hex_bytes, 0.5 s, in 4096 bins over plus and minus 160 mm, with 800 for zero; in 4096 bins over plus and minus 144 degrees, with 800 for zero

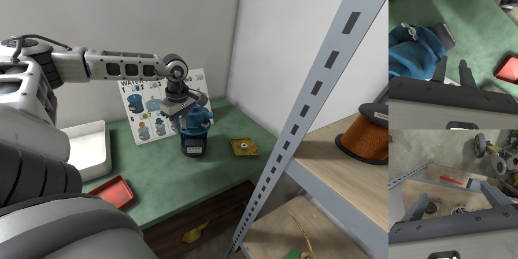R 338 473 -394, 0 100 0, -78 0 63, 110. L -45 337 427, 3 100 4, -68 5 -73, 26. Base. Head 39 39. Camera 520, 0 63 78, 100 0 0

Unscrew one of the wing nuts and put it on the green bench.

8008008008008008000006F174C81883F7FF800C32800800800800800
